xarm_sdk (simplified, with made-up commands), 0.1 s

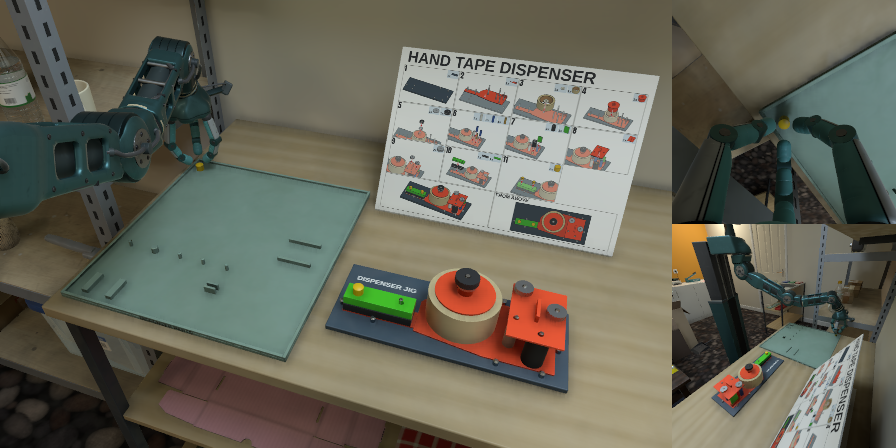R 708 -85 44, 0 0 -100, -100 -9 0, 24, tips 0 -20 153, 18 10 153, -18 10 153. Base. Camera -248 -299 614, 77 -6 -63, -9 -100 -1
arm.set_servo_cartesian([708.1, -85.2, 44.1, -179.8, -0.1, -84.9])
arm.set_gripper_position(141)
arm.move_thumb(0.0, -20.3, 152.6)
arm.move_index(18.1, 10.4, 152.5)
arm.move_middle(-17.6, 10.2, 152.6)
base.move(0.0, 0.0, 0.0)

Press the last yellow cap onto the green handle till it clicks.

arm.set_servo_cartesian([707.3, -85.2, 31.0, -179.8, -0.1, -84.9])
arm.set_gripper_position(144)
arm.move_thumb(0.0, -20.5, 152.6)
arm.move_index(18.2, 10.8, 152.7)
arm.move_middle(-18.0, 10.2, 152.8)
